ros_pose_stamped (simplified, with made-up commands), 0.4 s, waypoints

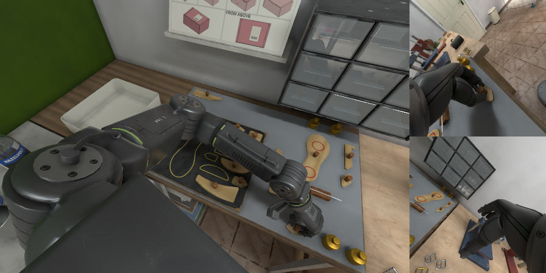R 399 -341 292, 33 9 -94, 91 24 34, 81, tips 13 -10 103, 18 89 104, 3 90 105, -11 90 102, -24 88 86. L 373 -79 36, 0 0 -100, -9 100 0, 10, tips 13 -26 104, 20 -50 105, 5 -48 105, -8 -33 53, -18 -33 48. Base. Head 40 52. Camera 110 46 612, 47 40 -79, 64 -77 0
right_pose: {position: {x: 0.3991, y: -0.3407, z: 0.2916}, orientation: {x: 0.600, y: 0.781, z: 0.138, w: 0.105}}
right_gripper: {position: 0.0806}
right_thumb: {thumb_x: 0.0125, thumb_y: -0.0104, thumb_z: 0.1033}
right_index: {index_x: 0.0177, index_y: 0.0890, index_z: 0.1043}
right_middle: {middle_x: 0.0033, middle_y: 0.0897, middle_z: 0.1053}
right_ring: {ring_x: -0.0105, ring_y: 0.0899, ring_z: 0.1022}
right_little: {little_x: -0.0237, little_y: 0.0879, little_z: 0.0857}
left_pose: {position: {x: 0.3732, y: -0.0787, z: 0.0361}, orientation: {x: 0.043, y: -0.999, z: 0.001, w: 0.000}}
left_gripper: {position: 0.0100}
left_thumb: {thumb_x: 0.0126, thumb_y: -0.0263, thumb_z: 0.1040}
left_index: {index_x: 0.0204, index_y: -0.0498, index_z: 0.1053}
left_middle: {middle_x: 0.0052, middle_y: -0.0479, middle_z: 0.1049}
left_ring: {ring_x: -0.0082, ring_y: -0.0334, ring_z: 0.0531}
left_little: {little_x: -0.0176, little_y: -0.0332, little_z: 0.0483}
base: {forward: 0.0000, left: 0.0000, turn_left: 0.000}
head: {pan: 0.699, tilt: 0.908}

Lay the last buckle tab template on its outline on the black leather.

right_pose: {position: {x: 0.3990, y: -0.3409, z: 0.2916}, orientation: {x: 0.600, y: 0.781, z: 0.138, w: 0.106}}
right_thumb: {thumb_x: 0.0125, thumb_y: -0.0103, thumb_z: 0.1033}
right_ring: {ring_x: -0.0106, ring_y: 0.0899, ring_z: 0.1022}
left_pose: {position: {x: 0.3737, y: -0.0762, z: 0.0427}, orientation: {x: 0.043, y: -0.999, z: 0.001, w: 0.000}}
left_gripper: {position: 0.0000}
left_thumb: {thumb_x: 0.0132, thumb_y: -0.0342, thumb_z: 0.1017}
left_index: {index_x: 0.0192, index_y: -0.0443, index_z: 0.1043}
left_middle: {middle_x: 0.0051, middle_y: -0.0448, middle_z: 0.1033}
left_ring: {ring_x: -0.0082, ring_y: -0.0334, ring_z: 0.0511}
left_little: {little_x: -0.0168, little_y: -0.0332, little_z: 0.0456}
base: {forward: 0.0000, left: -0.0001, turn_left: 0.000}
